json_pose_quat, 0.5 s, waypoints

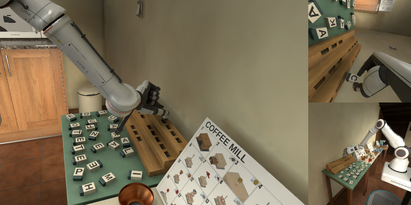R 796 10 160, 88 4 -47, -4 100 1, 13, tips 22 42 177, 22 89 179, 9 63 93, -14 60 82, -30 58 75. Base. Camera 424 -747 620, 36 81 -46, 93 -36 8
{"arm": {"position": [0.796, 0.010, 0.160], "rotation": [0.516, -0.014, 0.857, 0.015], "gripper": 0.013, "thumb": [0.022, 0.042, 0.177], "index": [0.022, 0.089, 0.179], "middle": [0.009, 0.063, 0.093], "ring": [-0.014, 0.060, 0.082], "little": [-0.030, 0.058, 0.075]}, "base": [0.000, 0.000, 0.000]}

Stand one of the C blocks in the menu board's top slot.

{"arm": {"position": [0.795, 0.011, 0.140], "rotation": [0.516, -0.014, 0.856, 0.016], "gripper": 0.000, "thumb": [0.023, 0.047, 0.175], "index": [0.023, 0.083, 0.177], "middle": [0.009, 0.063, 0.094], "ring": [-0.014, 0.059, 0.084], "little": [-0.030, 0.058, 0.076]}}
